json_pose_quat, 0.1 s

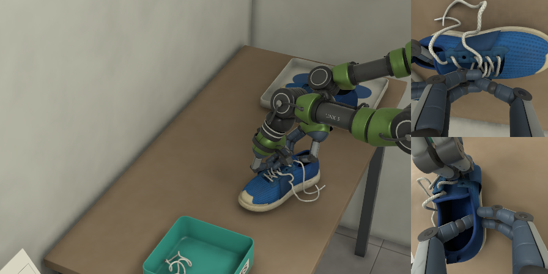R 486 16 54, 37 55 -75, 82 -57 -1, 1, tips 0 -11 128, 12 5 130, -12 9 132. L 515 91 77, 4 -34 -94, 54 80 -27, 0, tips 0 1 127, 12 -4 130, -12 -1 129. Base. Camera 23 1438 1213, 37 -72 -59, -89 -45 -1
{"right": {"position": [0.486, 0.016, 0.054], "rotation": [0.170, -0.830, -0.433, -0.308], "gripper": 0.001, "thumb": [0.000, -0.011, 0.128], "index": [0.012, 0.005, 0.130], "middle": [-0.012, 0.009, 0.132]}, "left": {"position": [0.515, 0.091, 0.077], "rotation": [0.069, 0.275, 0.946, -0.161], "gripper": 0.000, "thumb": [0.000, 0.001, 0.127], "index": [0.012, -0.004, 0.130], "middle": [-0.012, -0.001, 0.129]}, "base": [0.000, 0.000, 0.000]}

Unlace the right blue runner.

{"right": {"position": [0.483, 0.014, 0.048], "rotation": [0.167, -0.824, -0.439, -0.318], "gripper": 0.000, "thumb": [0.000, 0.004, 0.118], "index": [0.012, -0.005, 0.122], "middle": [-0.012, -0.006, 0.122]}, "left": {"position": [0.514, 0.096, 0.082], "thumb": [0.000, -0.013, 0.116], "index": [0.012, 0.008, 0.123], "middle": [-0.012, 0.010, 0.122]}}
